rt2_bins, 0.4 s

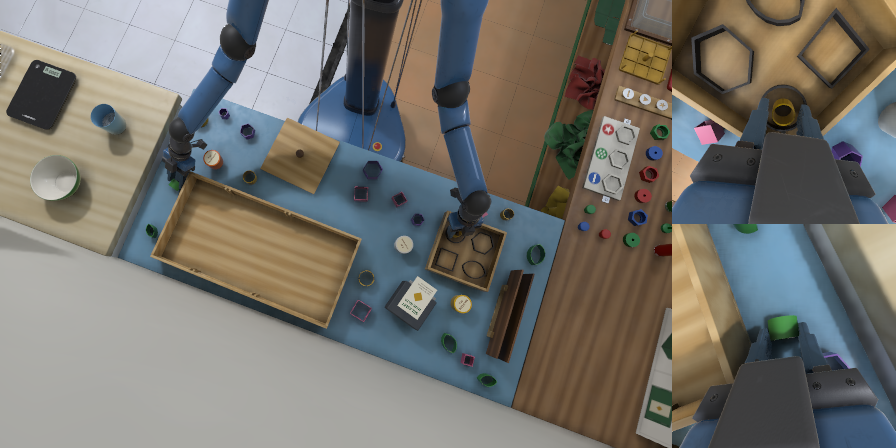R 625 -484 20, 58 -18 -80, -31 -95 0, 39. L 519 484 36, 23 11 -97, 44 -90 0, 41. Base. Camera 804 140 1371, -14 -4 -99, -29 96 0

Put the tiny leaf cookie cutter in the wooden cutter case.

0 128 128 160 128 128 128 176 128 128 155 128 127 128 145 128 128 128
